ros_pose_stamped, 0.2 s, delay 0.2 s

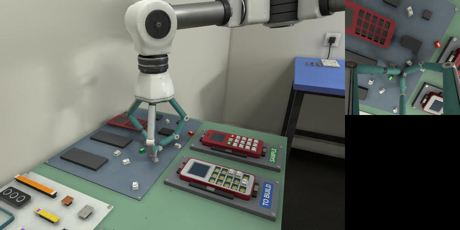R 495 146 787, 0 0 -100, -95 -30 0, 13, tips 0 -13 168, 12 6 168, -11 7 168. Base. Camera 117 402 1105, 70 -57 -43, -63 -78 -1
pose: {position: {x: 0.4951, y: 0.1461, z: 0.7866}, orientation: {x: -0.806, y: 0.591, z: 0.000, w: 0.001}}
gripper: {position: 0.0134}
thumb: {thumb_x: 0.0000, thumb_y: -0.0127, thumb_z: 0.1678}
index: {index_x: 0.0118, index_y: 0.0064, index_z: 0.1676}
middle: {middle_x: -0.0114, middle_y: 0.0066, middle_z: 0.1678}
base: {forward: 0.0000, left: 0.0000, turn_left: 0.000}

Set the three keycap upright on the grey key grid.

pose: {position: {x: 0.4950, y: 0.1461, z: 0.7865}, orientation: {x: -0.807, y: 0.591, z: 0.001, w: 0.000}}
gripper: {position: 0.0085}
thumb: {thumb_x: 0.0000, thumb_y: -0.0115, thumb_z: 0.1668}
index: {index_x: 0.0093, index_y: 0.0052, index_z: 0.1666}
middle: {middle_x: -0.0094, middle_y: 0.0055, middle_z: 0.1667}
base: {forward: 0.0000, left: -0.0001, turn_left: 0.000}
